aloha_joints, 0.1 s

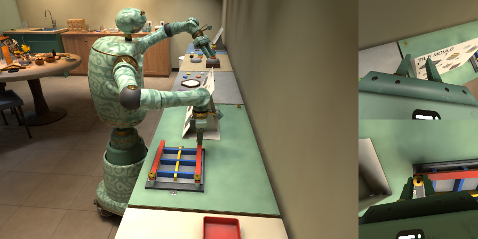R joints 62 85 -62 108 -126 97 -3, 404 -468 64, 0 0 -100, -7 -100 0, 25. L joints 121 35 -89 103 -110 75 10, 556 49 333, 47 -43 -77, -67 -74 0, 40. Torso joints 282. Base. Camera 220 -1408 652, 9 89 -45, 99 -11 -2
[2.112, 0.605, -1.552, 1.798, -1.924, 1.313, 0.173, 0.37, 1.074, 1.486, -1.082, 1.884, -2.194, 1.701, -0.059, 0.23, 0.282, 0.000, 0.000, 0.000]

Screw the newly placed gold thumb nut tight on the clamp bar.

[2.111, 0.604, -1.552, 1.797, -1.924, 1.313, 0.172, 0.37, 1.046, 1.482, -1.053, 1.882, -2.199, 1.705, 0.401, 0.16, 0.282, 0.000, 0.000, 0.000]
